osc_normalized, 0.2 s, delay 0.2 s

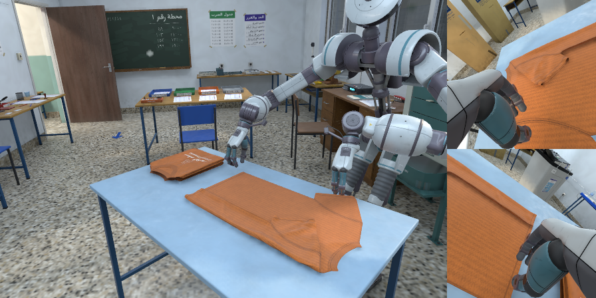R 697 -210 89, -5 -2 -100, 97 25 -6, 30, tips 21 33 153, 30 83 155, 6 83 154. L 529 267 108, -5 -2 -100, -82 -57 6, 30, tips 21 -33 153, 30 -83 155, 6 -83 155. Base. Camera 1405 997 666, -43 -83 -34, -88 47 -4

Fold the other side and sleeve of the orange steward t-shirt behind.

[-0.062, 0.000, -0.056, 0.005, -0.018, 0.001, 0.49, 0.000, 0.000, 0.000, 0.000, 0.000, 0.000, 0.000, 0.000, 0.000, -0.162, -0.072, -0.094, 0.020, -0.018, 0.033, 0.50, 0.000, 0.000, 0.000, 0.000, 0.000, 0.000, 0.000, 0.000, 0.000, 0.000, 0.000, 0.000]
